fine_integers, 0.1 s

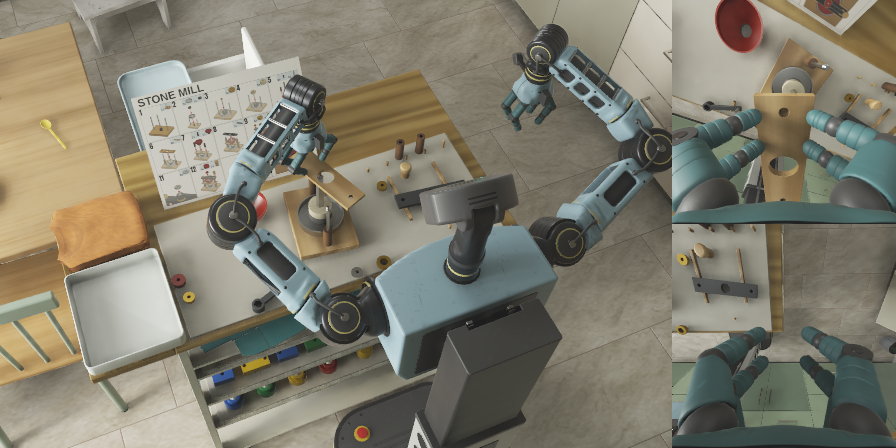R 403 -364 298, 0 1 -100, 0 -100 -1, 36, tips 18 -26 131, 19 26 131, -19 26 131, -19 -26 131. L 491 135 262, 0 0 -100, 39 -92 0, 40, tips 19 28 115, 19 -28 115, -19 -28 116, -19 28 115. Base. Camera -531 491 1649, 51 -21 -83, -38 -93 1
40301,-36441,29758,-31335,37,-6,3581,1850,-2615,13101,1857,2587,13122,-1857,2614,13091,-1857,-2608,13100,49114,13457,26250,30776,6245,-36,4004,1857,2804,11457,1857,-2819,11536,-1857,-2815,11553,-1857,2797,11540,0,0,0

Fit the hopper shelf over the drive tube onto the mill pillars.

40292,-35937,29919,-31369,30,-7,3578,1850,-2619,13097,1857,2593,13116,-1857,2618,13085,-1857,-2615,13095,49132,13982,26227,30740,6247,-61,2509,1863,1615,10881,1857,-913,10538,-1857,-905,10457,-1857,912,10555,-5,136,-1
